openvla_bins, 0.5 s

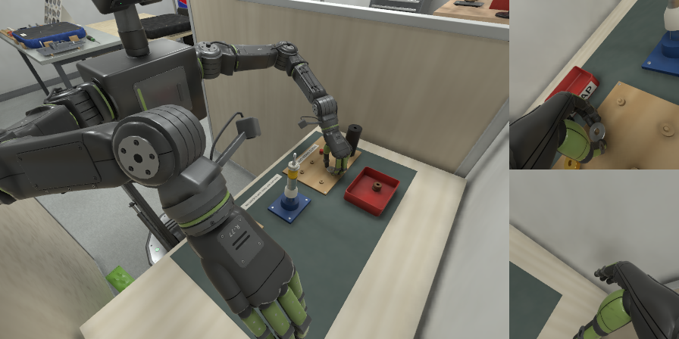R 8 155 324, 3 73 68, 77 42 -48, 96, tips 15 -12 123, 21 106 124, 4 106 125, -13 107 122, -28 104 102. L 279 -4 904, 4 75 66, -46 -57 67, 28, tips 15 -24 125, 24 -67 125, 6 -67 126, -10 -40 66, -22 -39 59. Base. Camera 645, -3 -73 -68

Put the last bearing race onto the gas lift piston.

128 128 128 128 128 128 255 128 128 128 128 128 128 128 128 128 128 128 128 128 128 128 127 117 117 128 128 128 31 128 122 127 128 130 127 128 129 127 128 128 124 129 127 126 128 128 128
